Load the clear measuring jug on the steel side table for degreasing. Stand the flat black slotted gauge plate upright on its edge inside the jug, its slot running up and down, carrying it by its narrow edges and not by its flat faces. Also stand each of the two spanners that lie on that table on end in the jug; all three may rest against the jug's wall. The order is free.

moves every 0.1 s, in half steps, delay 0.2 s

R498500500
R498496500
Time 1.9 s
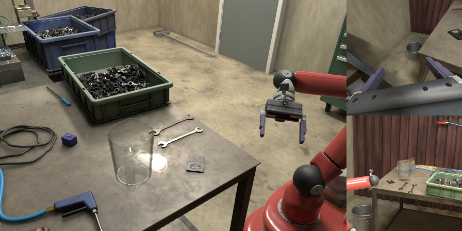C532 R589640442480548415402496521110e685624475

R498482500e500482500
R498464500e500464500
R498450502e498454500
R498448502e498456500
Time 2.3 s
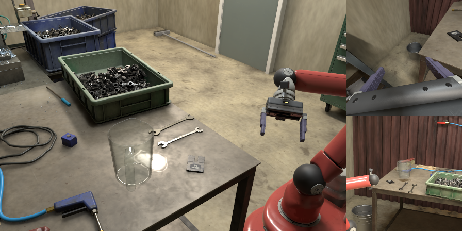C532 R589637442479548415402496521110e685622475

R496452500e498456500
R496458500e500456500
R498466500e502458500
R498480500e502466500
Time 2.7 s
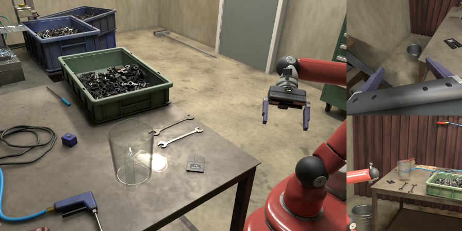C532 R589627442479548415402496521110e685613475

hold
hold
hold
hold
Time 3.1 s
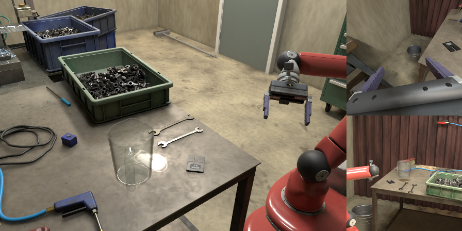C532 R589623442480548415402496521110e685606475

hold
R482496495502502498500
R462492487504504496500
R433488476506510496500
R409484467508512494460e436466498
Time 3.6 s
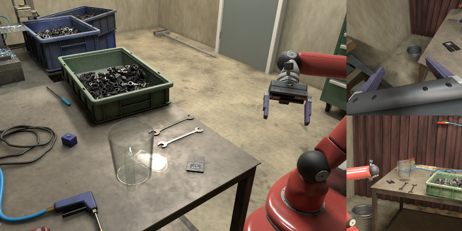C532 R589622442479548415402496521110e684606475

R395480462510514494460
R389480460510516494460
R389480458510518494460
R387480458510518494460
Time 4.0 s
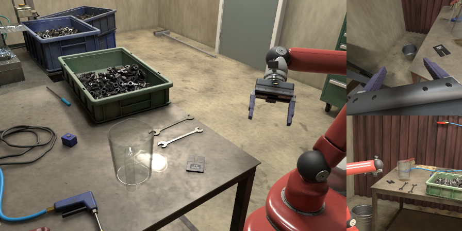C532 R571619435475555420404498529092e671599474

R389480460510518496464
R389478460510518496500
R389478460508520496500
R387480460508520498500
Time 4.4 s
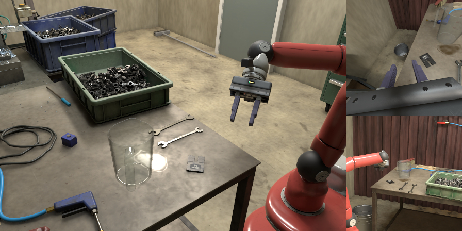C532 R548615426468562429408499540034e652593469

R389482462508518498500
R389482462508518498500
R391484460506520498500
R391484460506520500500
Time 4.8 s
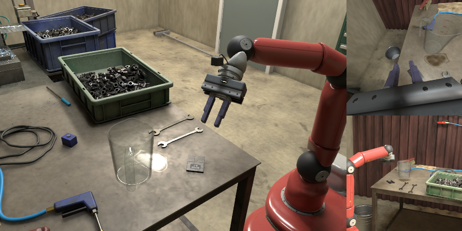C532 R524611417461568438415498552027e631591464

R391486460506520500500
R395492460506518500500
R409498461504514500500
R427504465502512500500
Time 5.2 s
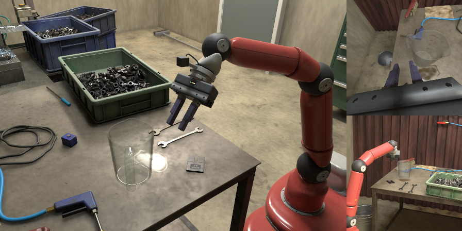C532 R501608408454572448423496563027e608596458

R453508474
R475508483
R490502494500500502500
hold
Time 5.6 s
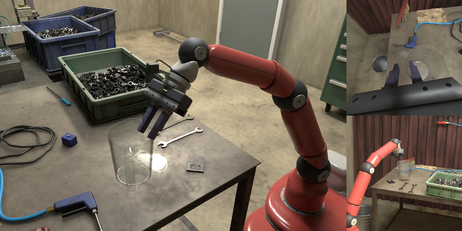C532 R486609400451573453428495569027e590604450

hold
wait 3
R502496502
hold
hold
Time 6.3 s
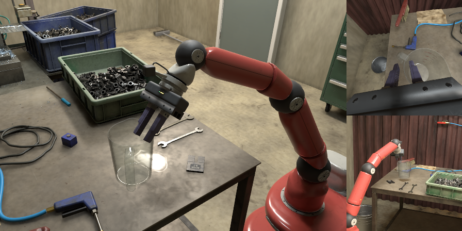C532 R484610399450573454428495569027e588605449

hold
R500512502
R500526500502502500500
R500536498
R500536496502500502500
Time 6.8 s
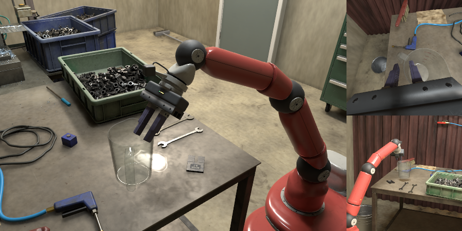C532 R483611399450573454428495569027e588605449

R498528500
R500518500
hold
hold
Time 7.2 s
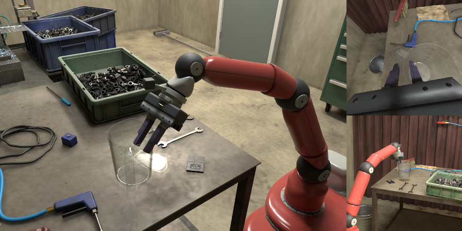C532 R483618398449573455429493570027e592603450

hold
R502498502500500500473
hold
hold
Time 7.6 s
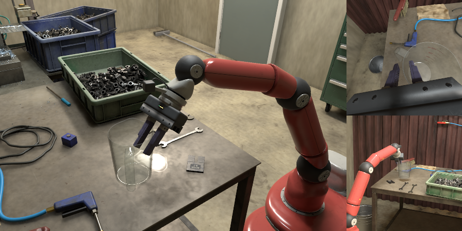C532 R483619398449573455429493570027e592603450

hold
hold
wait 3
R502492502
R508484504
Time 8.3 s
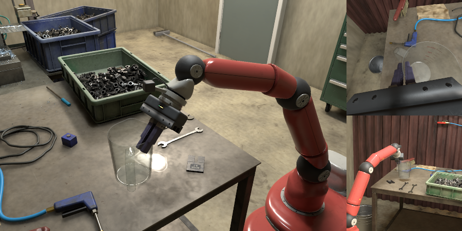C532 R483619398449573455429493570007e592603450

R522476513
R539476519
R555482526
R561492528
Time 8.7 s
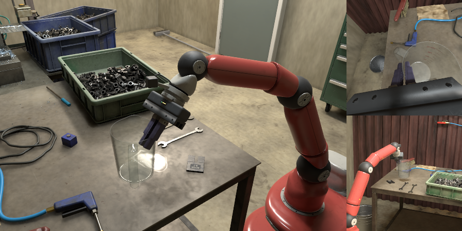C532 R486616400449573455429494570007e594602451

R559500528
R551506524
R537512517
R526516513
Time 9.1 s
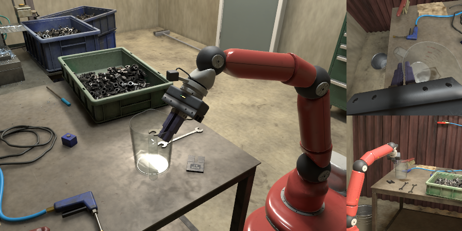C532 R498615405449573455429493570007e607596455

R514516506
R506510504
hold
R502500502
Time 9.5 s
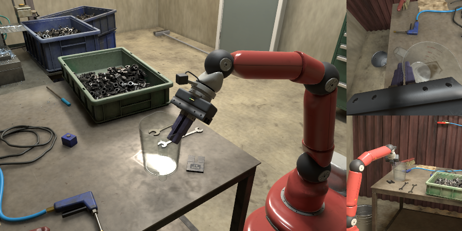C532 R502619407449573455429494570007e614594458

hold
hold
R500498502500500500518
hold
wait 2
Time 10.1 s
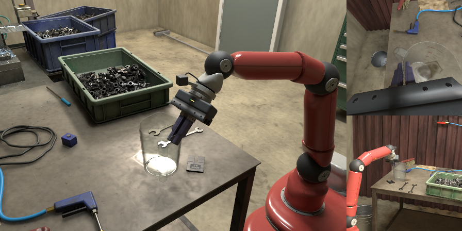C532 R502619407449573455429493570007e614594458

hold
hold
R502500500
hold
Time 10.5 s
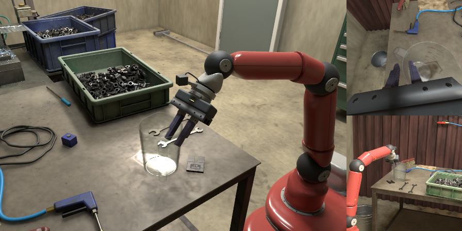C532 R502619407449573455429493570025e614594458

hold
hold
R502480504
R506458508
R521436519500494504500
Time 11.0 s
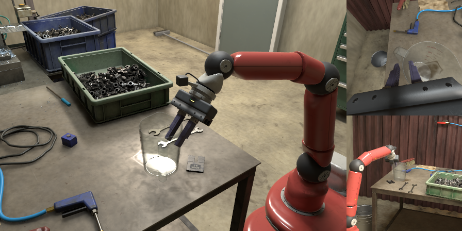C532 R502619407449573455429493570025e614594458

R539428531500486506540
R562448550498472512540
R576486563494460514540
R578520571488456510526
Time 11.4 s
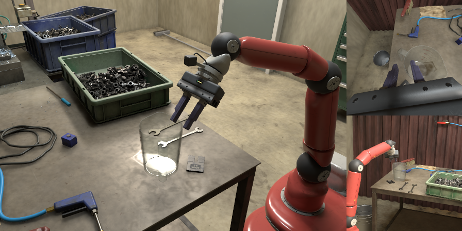C532 R508606412450572451424491564040e616593459

R564544570480458501500
R540568561472460497500
R520582551466460497500
R501594532464464499500
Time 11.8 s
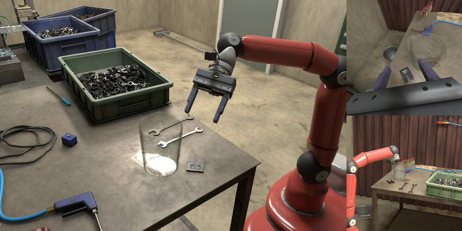C532 R523612426464562431409492540073e629591465

R487598518466470501500
R486594502476478501500
R490580492486488500500
R496558488494494500500
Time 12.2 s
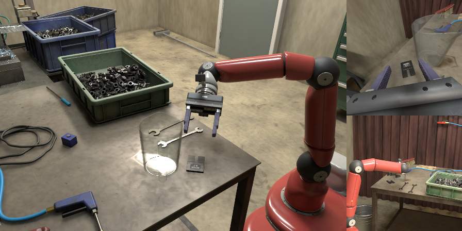C532 R523629432482545412402499520073e618593466

R500536492
R502516496
hold
hold
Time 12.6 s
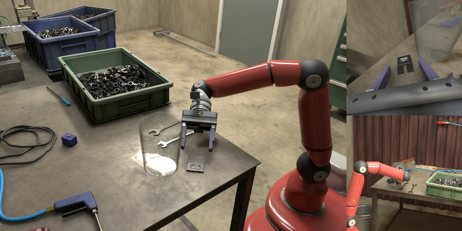C532 R521642430487539409401500514073e610595466

hold
R502506498
R502514496
R502518496
R502518496
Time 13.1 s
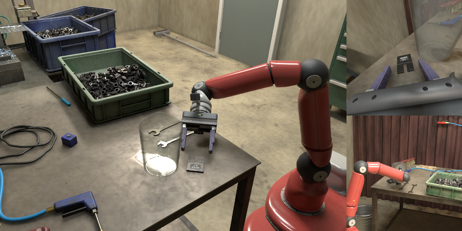C532 R521644429487539409401500514073e610595466

R502514496
R502510498
hold
hold
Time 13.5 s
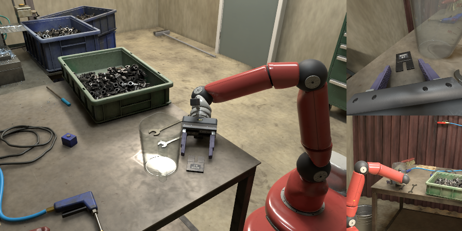C532 R521647429487539409401500514073e609595465

R500498500500500500460
R500498500500500500460
R502498500500500500460
R502498502500500500460
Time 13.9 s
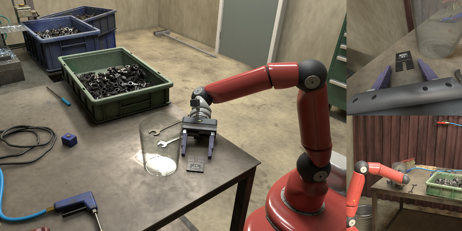C532 R521648429487539409401500514062e609595465

R502498502500500500490
R502498500500500502490
R502498500500500502490
R502498500500500500500
hold
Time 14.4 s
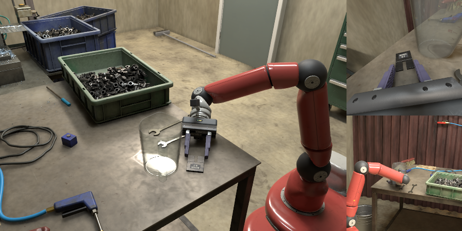C532 R521648429487539409401500514050e609595465

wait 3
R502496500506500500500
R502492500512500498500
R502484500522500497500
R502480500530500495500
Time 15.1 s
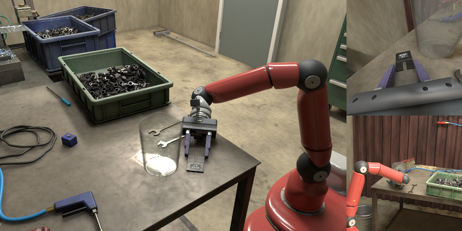C532 R521648429487540409401500514050e609595465

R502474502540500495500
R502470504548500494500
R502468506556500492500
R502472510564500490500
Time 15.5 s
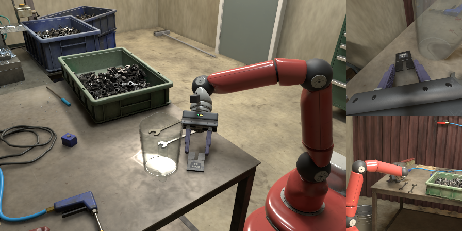C532 R521644429489560420401500514050e613594464

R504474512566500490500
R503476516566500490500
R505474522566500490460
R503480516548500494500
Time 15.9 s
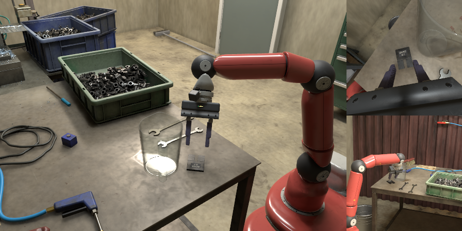C532 R522638430494589454401500514040e612594461

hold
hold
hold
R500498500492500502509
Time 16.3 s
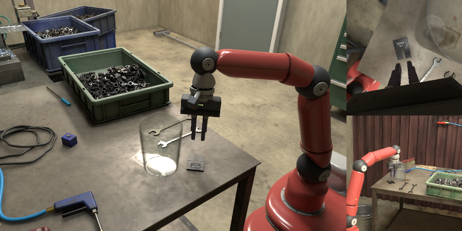C532 R522634433498599486401500514010e607596456

R500498500482500503540
R502498502466500505540
R502500500452498506540
R502496502442500508540
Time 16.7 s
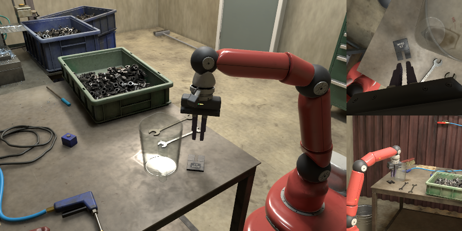C532 R522634433497598480401499514019e608595457

R500496502438500508500
R500492504438500510500
R500494502438500510500
R502496502438498508500
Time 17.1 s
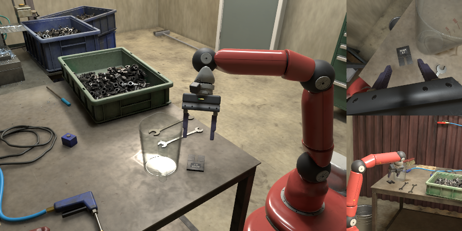C532 R522634433493582444401500513073e613594463

R500504500442498508500
R498524494458500507500
R500542486474500503500
R500542486488500502500
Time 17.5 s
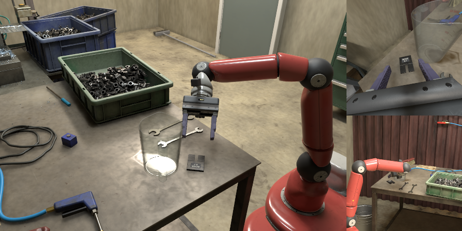C532 R522634433489550414401500513073e613594466

R500528490
R502512496
hold
R502500500
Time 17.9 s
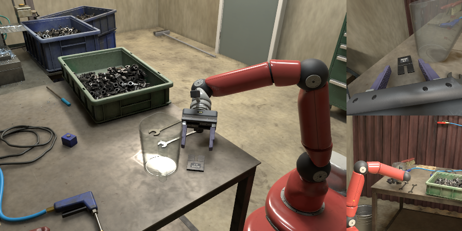C532 R521642431488539409401500513073e610595466

hold
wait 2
R502506500
R502514498
R500520496
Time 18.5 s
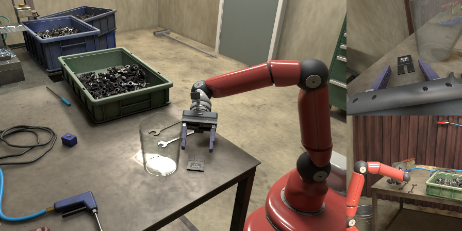C532 R521643430488539409401500513073e610595466

R500520496
R502516498
R502510498
hold
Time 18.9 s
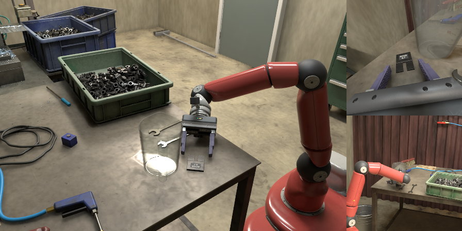C532 R521647430488539409401500513073e609595466

hold
R502500500502500500500
R502500500502500500460
R502500500502500500460
R500500500500500500460
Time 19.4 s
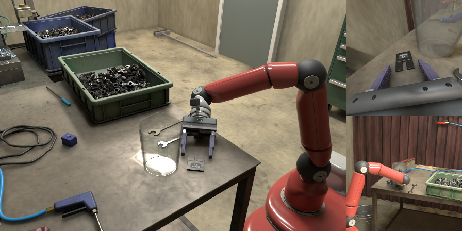C532 R521648429488539409401500513073e609595466

R500500500500500500460
R500500500500500500490
R502500500502500500490
R502500500500500500490
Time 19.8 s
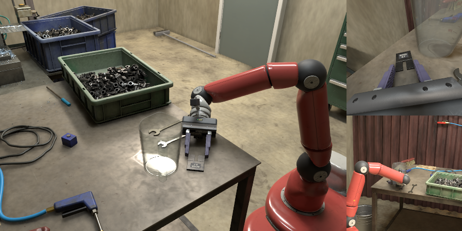C532 R521648429488539409401500513050e608595466

R502500500500500500500
hold
hold
hold
hold
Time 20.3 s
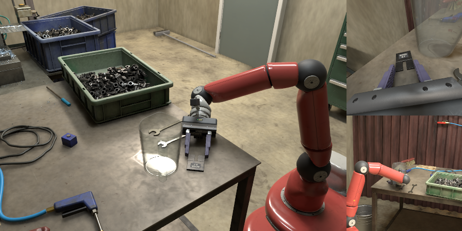C532 R521648429488540409401500513050e609595466

R500496500504500500500
R500492500510500498500
R502486500518500497500
R502482502526500497500
R502478502534500497500
R502476504540500495500
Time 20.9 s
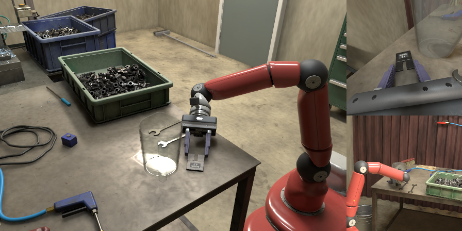C532 R521647429489546412401501513050e610595465

R504474506546500494500
R504474508550500492500
R504476510552500492500
R504478514552500494500
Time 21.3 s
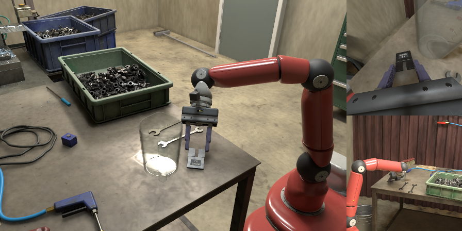C532 R521643430491567426401500513050e613594464

R503480518552500494500
R503480520552500494500
R503482522552500492500
R505486524552500492500
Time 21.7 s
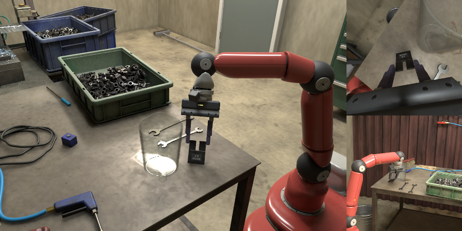C532 R522638433495592462401500513050e611594460

R505488526552500492500
R505486528552500494500
R505472528550498494500
R503454526544492498500
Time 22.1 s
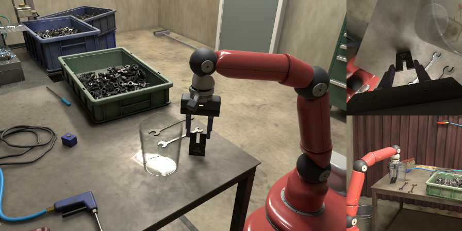C532 R523635438500600499401500513050e606596455

R499434518528480505500
R494420510510466512500
R490418504499456516500
R488424500495454516500
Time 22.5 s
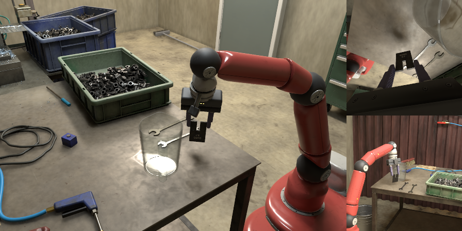C532 R523626443499596529400497506050e602599450

R486430496495452516500
R486434494497452516500
R486438492499452516500
R484440489501450516500
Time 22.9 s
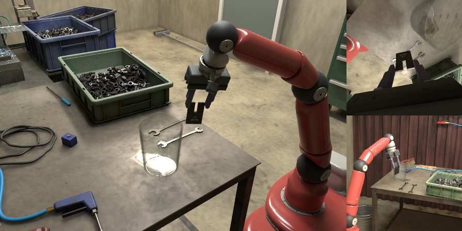C532 R520610442479595524405486474049e604597451

R482446489504450514500
R480452489506448512500
R479462485508448510500
R479470483510450508500
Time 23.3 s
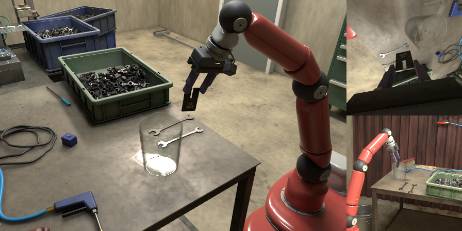C532 R517599440464592515419477445049e605597453

R475478477512450506500
R473486475514448506500
R471494473514448506500
R471498473514450506500
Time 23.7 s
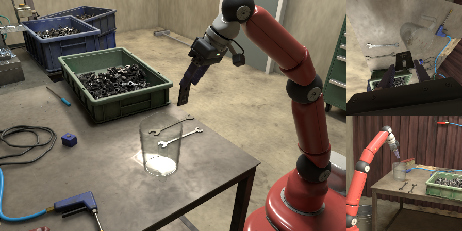C532 R512591436453588504451478416049e600599452

R467504471514450506500
R465510467514450508500
R467514465514452508500
R469514469514456508500
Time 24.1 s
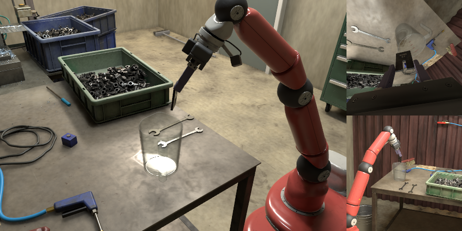C532 R505591430450586495486486402049e593602451

R473514473512462506500
R477512477510468506500
R485508483506478504500
R492504490504486504500
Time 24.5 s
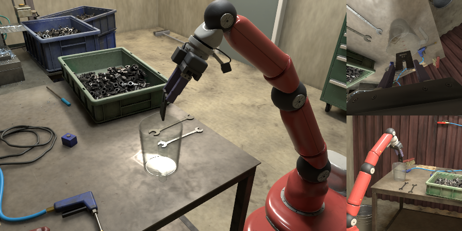C532 R499594423448584487516495401049e589604450

R496502496
R502498500
hold
hold
